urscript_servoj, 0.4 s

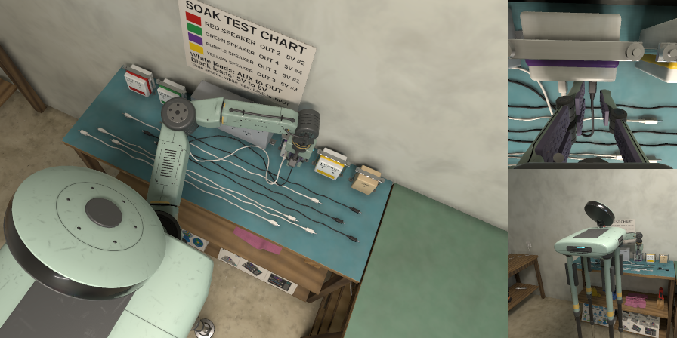R joints -26 105 88 98 -104 -89 -74, 706 -213 72, 4 -1 -100, 3 -100 1, 20. Torso joints 591. Base. Camera 87 -270 1225, 41 13 -90, 44 -90 7
servoj([-0.4547, 1.8401, 1.5274, 1.7053, -1.8065, -1.5582, -1.2902])
rq_move(213)
set_torso([0.591])
set_base([0.000, 0.000, 0.0000])

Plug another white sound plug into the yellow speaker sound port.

servoj([-0.4426, 1.8622, 1.4650, 1.7570, -1.8406, -1.6012, -1.2075])
rq_move(145)
set_base([0.000, 0.000, 0.0001])
